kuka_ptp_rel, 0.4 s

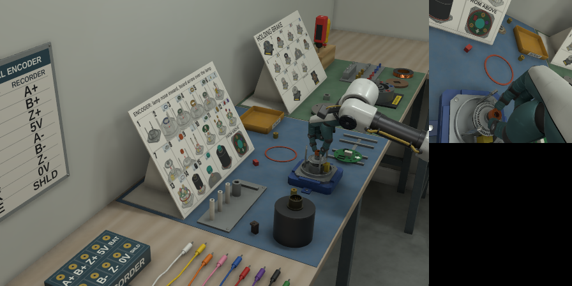R joints 11 30 95 9 -72 35, 492 -452 96, 3 0 -100, 85 -52 3, 5, tips 15 33 124, 15 61 125, 7 45 62, -10 43 56, -22 42 50. Torso joints 453. Base. Camera 150 844 797, 40 -79 -46, -89 -46 0

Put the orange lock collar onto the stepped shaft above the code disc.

PTP_REL {A1 -0.17, A2 -0.24, A3 -0.59, A4 -0.23, A5 0.74, A6 -0.05}
GRIP(0.0)
